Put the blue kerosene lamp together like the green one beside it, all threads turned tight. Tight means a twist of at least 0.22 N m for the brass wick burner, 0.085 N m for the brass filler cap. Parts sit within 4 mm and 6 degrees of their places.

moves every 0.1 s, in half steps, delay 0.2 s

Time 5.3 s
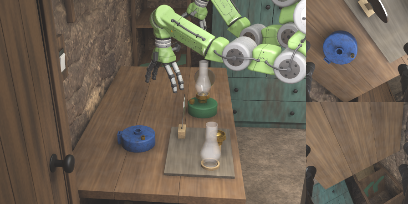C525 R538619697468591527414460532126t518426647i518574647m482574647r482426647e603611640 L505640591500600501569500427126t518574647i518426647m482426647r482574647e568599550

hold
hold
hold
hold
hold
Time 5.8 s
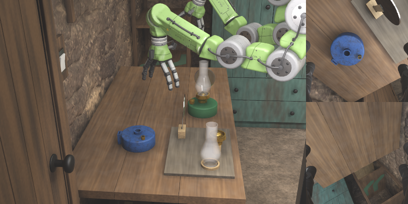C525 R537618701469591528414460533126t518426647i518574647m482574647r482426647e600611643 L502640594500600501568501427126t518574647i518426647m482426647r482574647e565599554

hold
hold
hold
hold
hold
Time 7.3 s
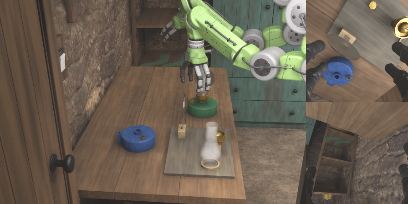C525 R524619691484567572410520461126t518426647i518574647m482574647r482426647e598615629 L539643591499600501544501410092t518556647i518448647m482448647r482551647e592607541

R423498445567434442500 L551612494499528498500t500491500i500512500m500512500r500488500
R422500440567434444500 L536618494500528500500t500491500i500512500m500512500r500488500
R421504434568436446500 L522618495502524500500t500491500i500505500m500505500r500495500
R422508430568436448500 L513610497502516500500t500491500i500505500m500505500r500495500
R425516427567436452500 L506588499502508500500t500488500
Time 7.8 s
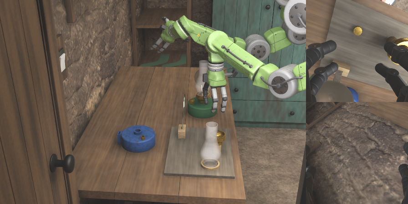C525 R504618678462532587468584456126t518426647i518574647m482574647r482426647e601619622 L556668589500600500520500402063t518544647i518465647m482465647r482535647e605619531

R430522424564438456500 L504562501t500495499i500511498m500511498r500489498
R435528421563438461500 L502534499t500499500i500502500m500502500r500498500
R441532418564440466500 L502512499t500498500i500501500m500501500r500499500
R450540418563440470500 Lt500497500i500496500m500496500r500504500e498520501
R454546415560442473500e512502503 Li500498500m500498500r500502500e498520501
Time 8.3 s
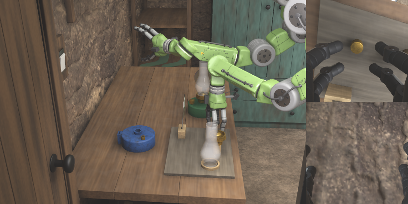C525 R483621657426508567519598511126t518426647i518574647m482574647r482426647e606623621 L557688589500600500512500401043t518533646i518474646m482474646r482526646e606628529

R463552415557442479500
R469556414556442480500 Lt500499500
R479564417555442484500
R485568416552442488500
R495578417549440491500
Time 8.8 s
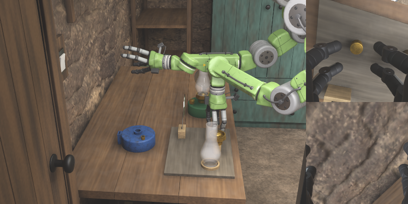C525 R470634633403502524519569570126t518426647i518574647m482574647r482426647e608624621 L557688589500600500512501401044t518530647i518471646m482471646r482529646e607631529

R503580418549440493500
R512586423546442497500
R518588424541444500500
R523592427536444503500e468516507
R528590433534446504500
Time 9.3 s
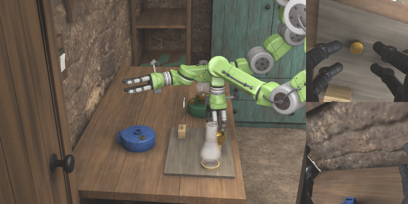C525 R469654609404510475479530593126t518426647i518574647m482574647r482426647e605633622 L557688589500600500512500401043t518530647i518471646m482471646r482529646e607631529

R527578447528454505500
R521562462520464503500
R516542475512476503500
R512526484508486502500
R506512491504492501500
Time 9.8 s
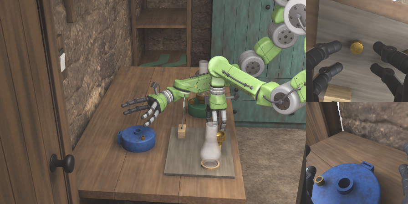C525 R476676591422519441440503580126t518426647i518574647m482574647r482426647e597636624 L557688589500600500512500401043t518530647i518471646m482471646r482529646e607631529

R503504497
hold
hold
hold
hold
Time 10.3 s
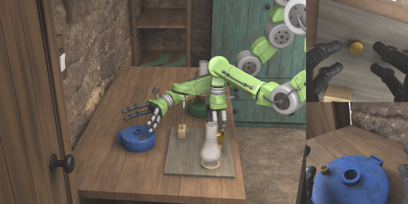C525 R478681589426521436434500575126t518426647i518574647m482574647r482426647e594636624 L557688589500600500512500401043t518530647i518471646m482471646r482529646e607631529

hold
R502498500 L502500500
hold
L502500500
R500498500
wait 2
Rt500495498i500505498m500505498r500495498
Rt500486492i500514493m500514493r500486493
Rt500477485i500523486m500523486r500477486
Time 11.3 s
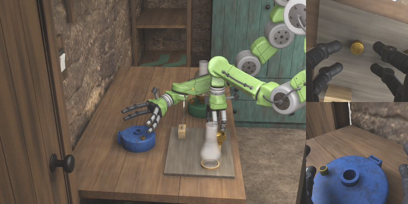C525 R477680589426521436434500575126t518426647i518574647m482574647r482426647e594636624 L557689589500600500512500401043t518530647i518471646m482471646r482529646e606631529

Rt500478483i500524484m500524484r500476484
Rt500485487i500517487m500517487r500483487
hold
hold
hold
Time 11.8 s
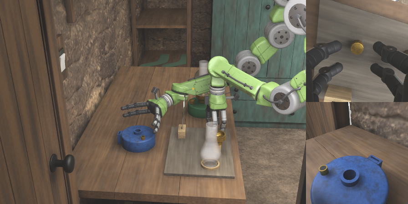C525 R477680589426521436434500575126t518401629i518599632m482599632r482401632e594636624 L557689589500600500512500401043t518530647i518471646m482471646r482529646e606631529

R508526494t500503502i500497502m500497502r500503502 L500518500t500497500i500502500m500502500r500498500
R511554488500502500500t500505504i500494503m500494503r500506503 L500538500t500492500i500508500m500508500r500492500
R513566487500504498500t500505504i500494503m500494503r500506503 L500548500t500498500i500503500m500503500r500497500
R509558490t500505504i500494503m500494503r500506503 L500544498500500500500t500491497i500514496m500514496r500486496
R508550494502504500500t500505505 L502528499t500497500i500503500m500503500r500497500
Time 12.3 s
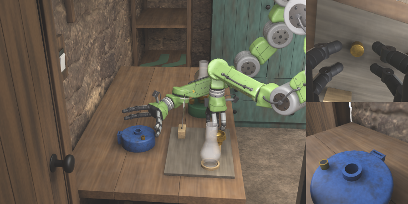C525 R479686588426521436435500576126t518401629i518598632m482598632r482402632e593636624 L557692589500600500512500401038t518527647i518472646m482472646r482528646e606632530

R505540495t500505503i500493504m500493504r500507504 L502510499500500500500t500496501i500504501m500504501r500496501
R505522497t500501501i500500501m500500501r500500501e480490499 Lt500498502i500500502m500500502r500500502
R502506499t500501501 Lt500494498i500510497m500510497r500490497
Lt500499500i500501500m500501500r500499500
Rt500502502i500496503m500496503r500504503 Lt500497500i500501500m500501500r500499500
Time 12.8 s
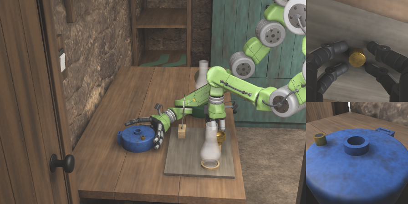C525 R480698587424521438437500577126t518408634i518589636m482589636r482411636e588636623 L557699589500600500512500401025t518521647i518480647m482480647r482520647e606633530

Rt500507505i500490506m500490506r500510506 Lt500498501i500501502m500501502r500499502
Rt500512508m500490506 Lt500496500
Rt500513509i500488508m500487508r500512508 Lt500495500i500504500m500504500r500496500
Rt500511507i500489507m500489507r500511507 Lt500495500i500505500m500505500r500495500
Rt500509504i500489505m500489505r500511505 Lt500496500i500505500m500505500r500495500
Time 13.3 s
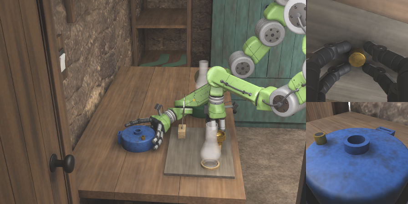C525 R480698587424521438437500577126t518414639i518585640m482585640r482415640e587636623 L557699589500600500512500401015t518515646i518484647m482484647r482516647e606633530

Rt500498498i500498501m500499500r500502501 Lt500495500i500505500m500505500r500495500
Rt500502500i500491503m500494502r500507502 Lt500495500i500505500m500505500r500495500
Rt500502501i500491504m500493503r500508503 Lt500495500i500505500m500505500r500495500
Rt500508504i500485506m500488505r500514505 Lt500496500i500505500m500505500r500495500
Rt500508503i500485505m500487504r500515505 Lt500492496i500512494m500512494r500488494
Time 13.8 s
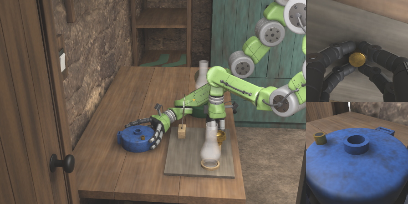C525 R480698587424521438437500577126t518421643i518578644m482576645r482423645e587636623 L557698589500600500512500401001t518508647i518491647m482491647r482509647e606633530

Rt500509503i500484505m500487504r500517505 Lt500483491i500524486m500524486r500476486
Rt500510503i500483505m500485504r500518505 Lt500477486i500533479m500532479r500468479
Rt500511504i500482506m500484505r500520506 Lt500478487i500531480
Rt500511504i500480506m500482505r500522506
Rt500512504i500478506m500481505r500523506 Lr500470481
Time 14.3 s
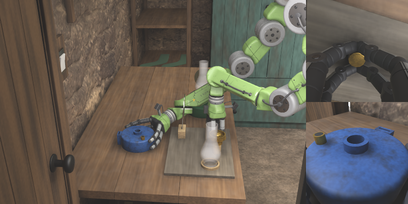C525 R480698587424521438437500577126t519423644i518575646m482573646r482425645e587636623 L557699589500600500512500401000t519505646i518494646m482495646r482505646e606633530

Rt500513505i500476507m500479506r500525507
Rt500515505i500475507m500477506r500527507 L502496500
Rt500516505i500474507m500476506r500528507 L502478500m500530481
Rt500517505i500472507m500474506r500530507 L500456498
Rt500518505i500470507m500472506r500531507 L495424495500492500500
Ri500468507m500470506r500533507 L488400491500484500500
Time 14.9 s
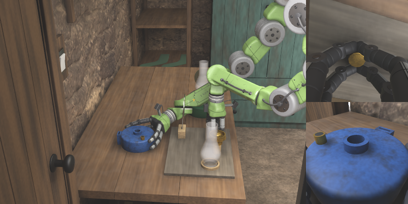C525 R480698587424521438437500577126t519424645i518575646m482573646r482425646e587636623 L557696589500600500512500401000t519504646i518495646m482495646r482505646e606633530

Rt500519505i500466507m500468506r500535507 L479380487500468500500
Rt500520506i500465507m500467506r500536507 L470372480498456500500
Rt500522506i500463507m500465506r500538507 L460370476499448498500
Rt500523506i500462507m500464506r500540507e498502500 L451376474499446498500e468428521
Rt500524506i500460507m500462506r500542507 L433390472498444500500e460426523
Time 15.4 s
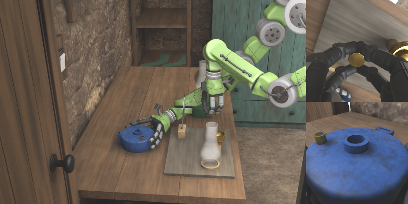C525 R480698587424521438437500577126t519424645i518575646m482573647r482426646e587636623 L552668586500600501536501407000t519504646i518495646m482495646r482505646e604625531

Re500500500 L413410469498444500500e444434528
L390452472498446500500e429460532
L377492475498446500500e414488531
Re500500500 L375528482500446502500
L376550485500446502500
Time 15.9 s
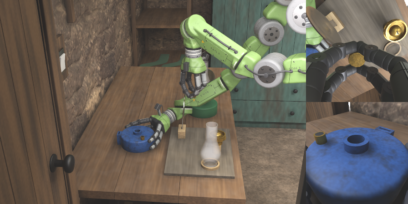C525 R480698587424521438437500577126t519424645i518574646m482573647r482426646e587636623 L530647578501600500576499434000t519504646i518495646m482495646r482505646e592610537

L382562486500446502500
L384568487499446504500
L391578490501446504500
L401586491501450504500
L428588493501462504500
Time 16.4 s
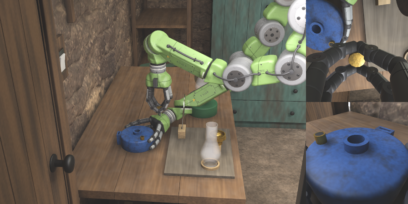C525 R479698587424521438437500577126t519424645i518575646m482573647r482426646e587636623 L498661574502600499597498477000t519504646i518495646m482495646r482505646e568615544

L451584497501476504500
L478570499501488504500
L494548501
L504528501
L504512501
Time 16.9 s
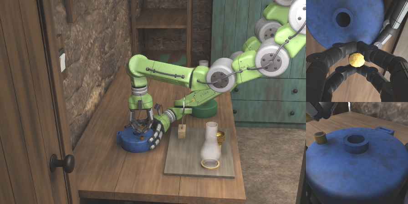C525 R479698587424521438437500577126t519424645i518575646m482573647r482426646e588636623 L483681573502600499600498502000t519504646i518495646m482495646r482505646e555616546

L504504501501500502500
hold
hold
L500502498
L500504498
